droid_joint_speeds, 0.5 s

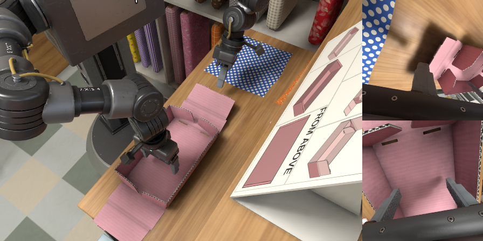R joints 106 17 -119 106 -62 8 71, 495 -138 49, 0 1 -100, -96 -29 0, 88. L joints 106 44 -124 135 -38 -12 -158, 408 166 65, 13 -45 -88, 48 -75 45, 0. Torso joints 626. Base. Camera 908 -316 887, -48 30 -83, 63 78 -8

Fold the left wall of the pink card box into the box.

[-0.11, -0.05, -0.09, -0.08, 0.09, -0.09, -0.03, 0.20, -0.15, -0.06, 0.00, -0.08, 0.05, -0.09, -0.07, 1.00, 0.000, 0.000, 0.000, 0.000]
